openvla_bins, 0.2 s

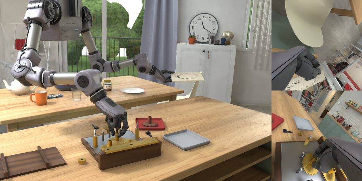R -70 156 1005, 1 97 23, 95 7 -31, 11, tips 15 34 124, 22 60 125, 5 59 125, -12 43 56, -28 40 51. L 244 -110 1787, 95 -25 20, -19 -94 -29, 0, tips 15 -40 124, 21 -52 125, 5 -53 125, -11 -54 121, -29 -54 108. Base. Camera 1301, 2 -97 -23

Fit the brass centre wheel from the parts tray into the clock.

128 128 128 128 128 128 65 128 123 128 129 132 128 128 133 128 128 127 132 128 127 130 128 128 128 128 128 128 0 128 128 128 128 128 128 128 128 128 128 129 128 128 128 128 128 128 128
